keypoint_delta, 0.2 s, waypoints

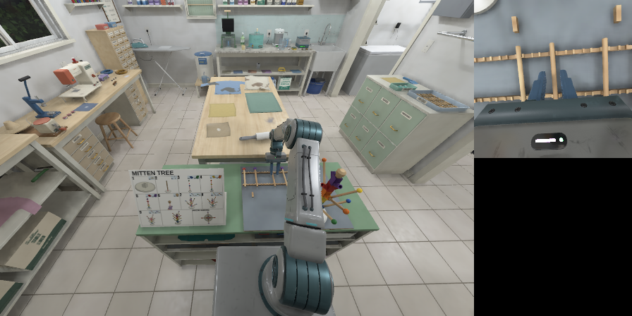R 222 736 589, 2 91 -42, -100 1 -3, 24. Base. Camera 1605, 0 72 69, 100 0 0

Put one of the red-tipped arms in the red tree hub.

R500503500500500500500500500 B500500500
